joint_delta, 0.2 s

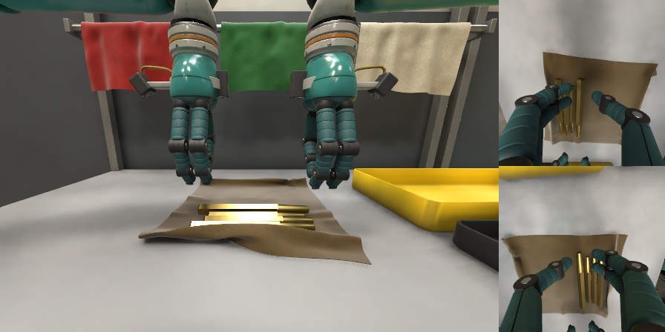R joints 108 58 -70 114 -83 91 81, 440 -99 70, 1 0 -100, -100 0 -1, 28, tips 0 -23 145, 12 22 147, -12 22 147. L joints 110 52 -70 110 -84 92 81, 449 71 72, 1 0 -100, 100 -1 1, 28, tips 0 23 145, 12 -22 146, -12 -22 146. Torso joints 412. Base. Head 0 13. Camera 193 0 135, 98 0 -22, 0 -100 0

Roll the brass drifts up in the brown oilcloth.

R496514509579511497565499t500500500i500500500m500501500 L500498505568508497570500t500500500i500500500m500500500 B500500500 E500501
